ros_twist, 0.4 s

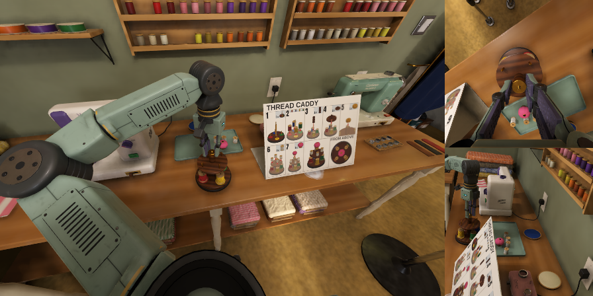R 627 -81 156, 0 0 -100, 56 83 0, 26. Base. Camera 236 -21 536, 71 -18 -68, -25 -97 0

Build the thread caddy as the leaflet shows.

twist: {linear: {x: 0.000, y: 0.000, z: 0.000}, angular: {x: 0.00, y: 0.00, z: -0.35}}
gripper: {position: 0.000}
cmd_vel: {linear: {x: 0.000, y: 0.000}, angular: {z: 0.000}}
